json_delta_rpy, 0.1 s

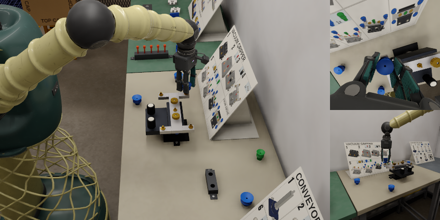R 700 66 155, 0 0 -100, -46 -89 0, 38. Camera 728 -1095 1017, -7 76 -65, 100 7 -3

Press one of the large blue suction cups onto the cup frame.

{"arm": {"position": {"x": 0.1, "y": -0.1, "z": -2.2}, "grip": 0.00}}
